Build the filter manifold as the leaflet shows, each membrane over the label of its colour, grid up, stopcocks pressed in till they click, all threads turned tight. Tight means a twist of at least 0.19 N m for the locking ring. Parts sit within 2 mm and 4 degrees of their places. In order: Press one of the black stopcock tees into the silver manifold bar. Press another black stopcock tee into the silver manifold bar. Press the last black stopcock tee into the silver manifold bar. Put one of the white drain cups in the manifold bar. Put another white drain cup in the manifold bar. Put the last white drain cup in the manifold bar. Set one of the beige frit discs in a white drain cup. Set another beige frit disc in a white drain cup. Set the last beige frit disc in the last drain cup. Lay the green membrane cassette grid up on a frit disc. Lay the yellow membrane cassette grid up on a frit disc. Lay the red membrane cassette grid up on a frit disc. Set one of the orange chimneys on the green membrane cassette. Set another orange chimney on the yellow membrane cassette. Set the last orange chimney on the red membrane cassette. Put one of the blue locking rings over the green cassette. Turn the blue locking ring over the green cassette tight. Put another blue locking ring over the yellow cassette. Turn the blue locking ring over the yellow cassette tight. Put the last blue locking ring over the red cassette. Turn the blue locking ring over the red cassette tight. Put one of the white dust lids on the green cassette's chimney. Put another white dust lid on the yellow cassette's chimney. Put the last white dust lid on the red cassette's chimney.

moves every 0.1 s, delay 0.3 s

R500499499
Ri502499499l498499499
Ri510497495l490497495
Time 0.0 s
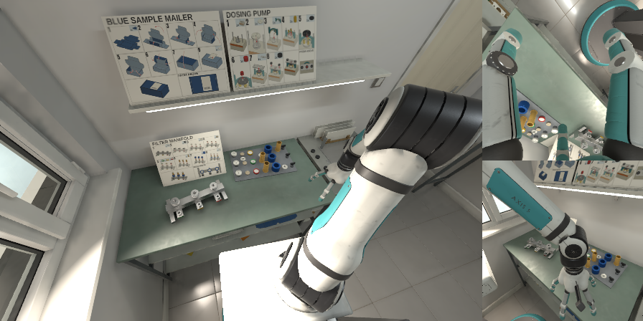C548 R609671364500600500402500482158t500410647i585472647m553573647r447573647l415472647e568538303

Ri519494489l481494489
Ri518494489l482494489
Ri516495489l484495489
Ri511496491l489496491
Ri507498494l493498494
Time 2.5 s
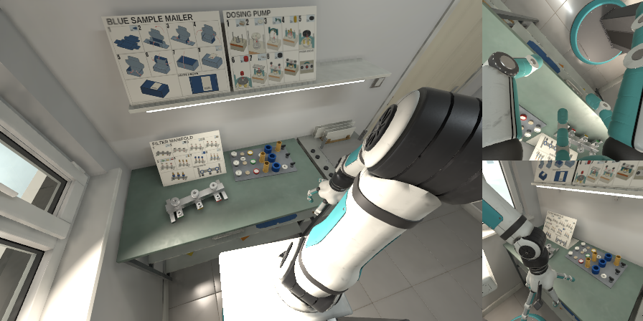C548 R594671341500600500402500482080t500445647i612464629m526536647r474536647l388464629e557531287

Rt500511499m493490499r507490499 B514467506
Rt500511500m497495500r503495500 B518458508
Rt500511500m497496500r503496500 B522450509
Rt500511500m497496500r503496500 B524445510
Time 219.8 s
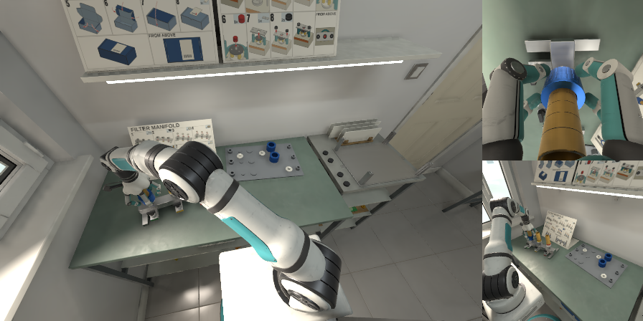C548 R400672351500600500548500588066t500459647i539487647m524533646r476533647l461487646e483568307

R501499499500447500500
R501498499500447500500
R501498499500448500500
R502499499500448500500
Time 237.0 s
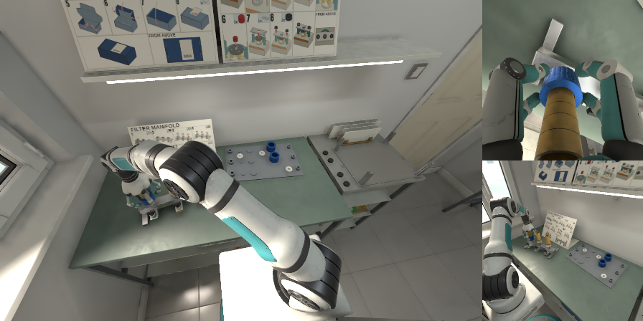C548 R400672351500600500600500506066t500459647i539487647m524533647r476533646l461487647e483568307

R501499499500448500500
R501499499500448500500
R502499499500448501500
R502499499500448501500
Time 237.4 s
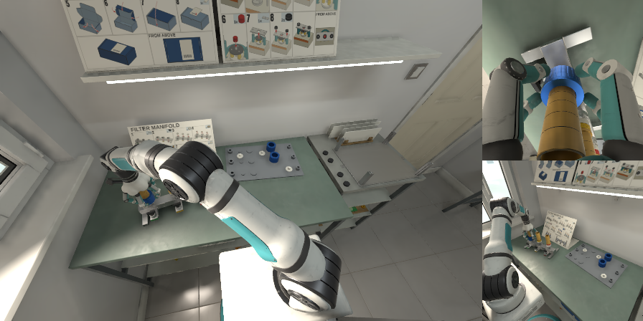C548 R400672351501600500573500568066t500459647i539487647m524533647r476534646l461487647e483568307

R501498500500448500500
R501499500500448500500
R501499499500448500500
R501498499500448500500
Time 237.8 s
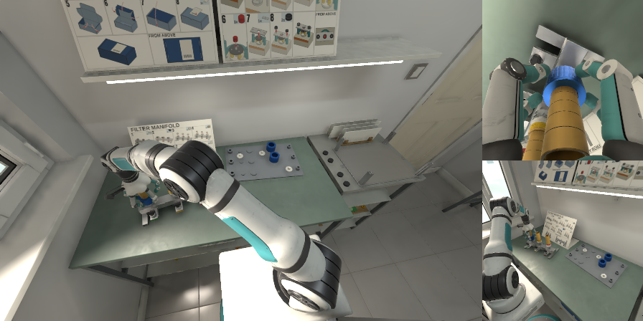C548 R400672351500600500504500600066t500459647i539487647m524533647r476534646l461487647e483567306

R501498499500448500500
R502499499500448500500
R502499499500448500500
R501499499500448500500
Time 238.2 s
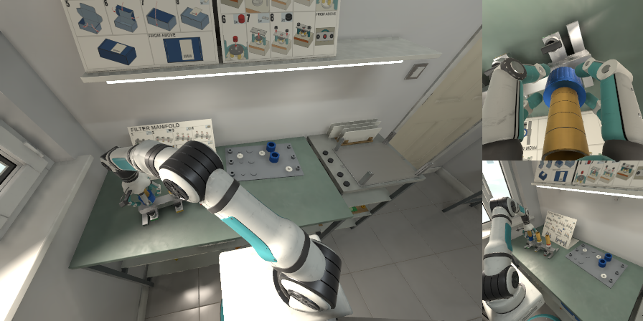C548 R400672351500600500433500574066t500459647i539487647m524533647r476534646l461487647e483568307

R501499499500448500500
R501499499500448500500
R501498500500448500500
R501498500500448500500
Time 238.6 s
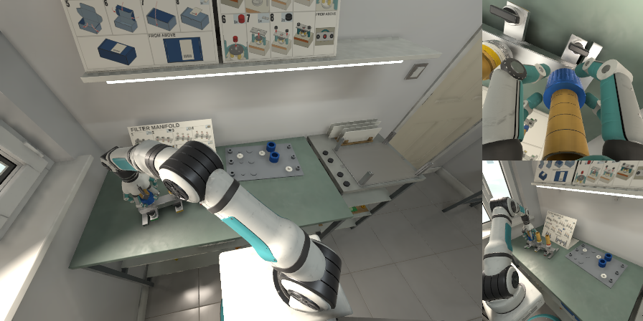C548 R400672351500600500400500506066t500459647i539487647m524533647r476534646l461487647e483568307

R502499499500448500500
R502499499500448501500
R501498499500448501500
R501498499500448500500
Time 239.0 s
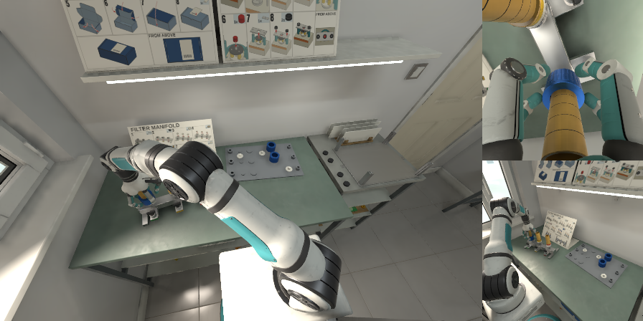C548 R400672351501600500425500434066t500459647i539487647m524533647r476534646l461487647e482568307

R501499499500448500500
R501499499500449500500
R501499499500464500500
R502499499500484500500
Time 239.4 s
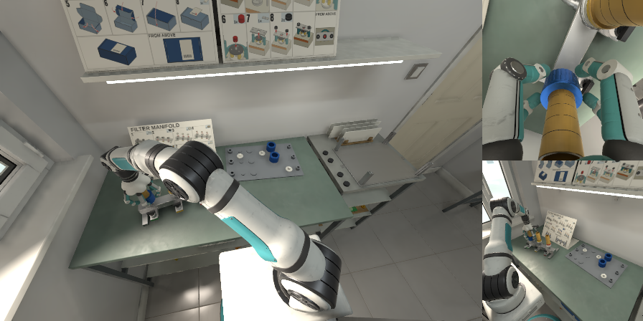C548 R400672351500600500493500400066t500459647i539487647m524533647r476534646l461487647e483568307

hold
Rt500501500i499500500m499499500
Rt500504500i496501500m497496500r502497500l504502500
Rt500505500i495502500r502496500l505502500
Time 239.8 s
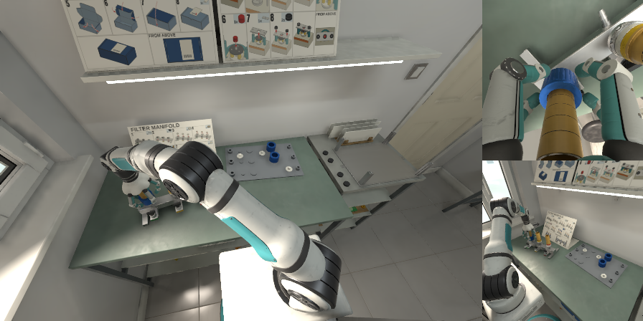C548 R400672351501600500536499407066t500459647i539487647m524533647r476534646l461487647e482568307

Rt500505500i495502500m497496500r502496500
Rt500505500i495502500m497496500r503497500l499500500
Rt500502500i495501500m497496500r503497501
Rt500500499i495501500m497496500r500501500
Ri495501500m500499500
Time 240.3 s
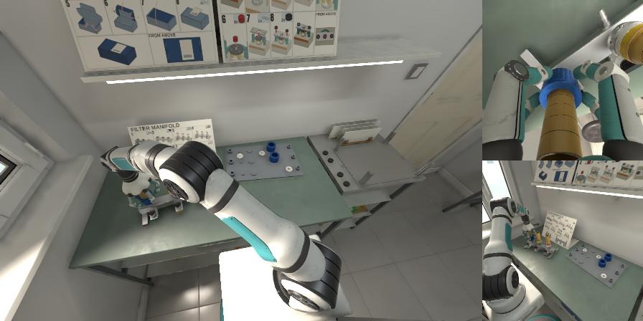C548 R400672351501600500535499406057t500464647i534489647m521529647r478530646l463488647e483568307

R501499499t500503499i498501499m499498499r502497499l503501499
Rt500507499i495502498m496494498r505492498l508503498
Rt500509498i492503496m494492496r507490497l511503497
R501498499500515501500i491503496m494492496
R501498499500536501500
R501498499501549500500
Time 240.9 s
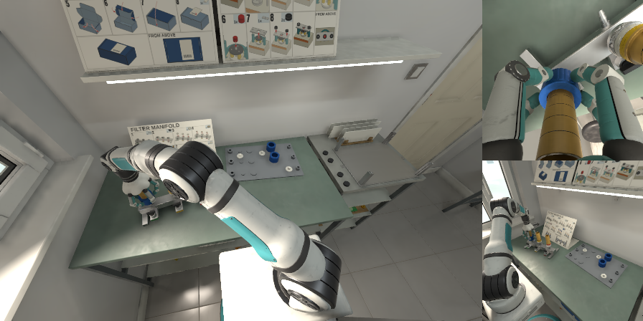C548 R400672351501600500535499406053t500465646i530490647m519526647r479529647l463488647e482568307

R501498500501552500500
R501498500500552500500
R501498500500552500500
R501498501500552500500
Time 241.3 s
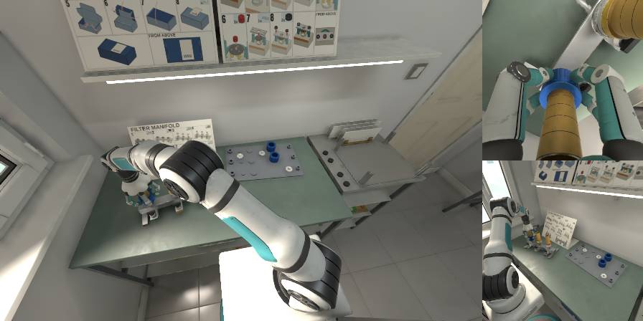C548 R400672351500600500482500402052t500466647i530490646m519526647r480529647l464489647e483568306

R502498501500552500500t500506498r505489496
R502498501500552500500
R502498501500552500500
R503498502500553500500
